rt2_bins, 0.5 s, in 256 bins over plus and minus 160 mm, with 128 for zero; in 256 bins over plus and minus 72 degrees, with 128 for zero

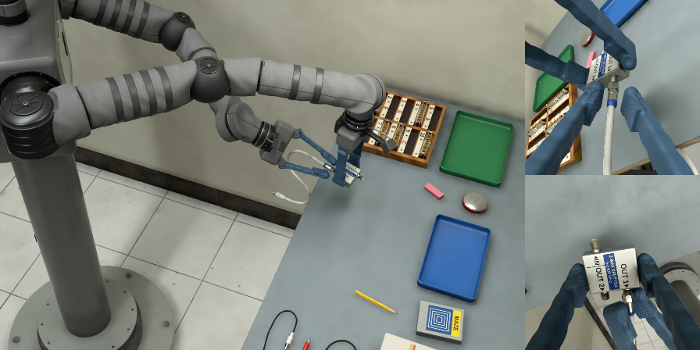R 718 -220 926, -3 3 -100, -72 -70 0, 54. L 677 -193 918, 84 -32 -44, -54 -35 -77, 21. Camera 243 -1366 2241, 15 66 -74, 98 -21 2

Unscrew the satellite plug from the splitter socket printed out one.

0 128 128 128 128 128 128 165 132 125 129 167 93 113 241
